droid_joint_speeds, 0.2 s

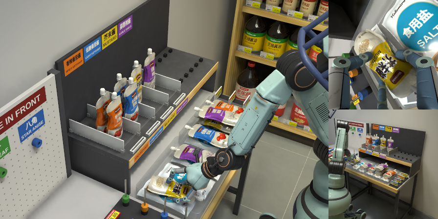R joints -40 17 128 -117 28 -41, 429 274 60, 65 12 -75, -74 -11 -66, 62, tips 0 -33 147, 34 18 147, -41 20 147. Torso joints 118. Base. Camera 9 1290 1214, 34 -72 -60, -89 -46 4

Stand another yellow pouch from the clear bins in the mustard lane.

[-0.01, -0.10, -0.03, 0.22, -0.05, -0.25, 0.69, 0.000, 0.016, 0.000, -0.001, -0.006, -0.003, 0.000, 0.000, 0.000, 0.000, 0.000, 0.000, 0.00]
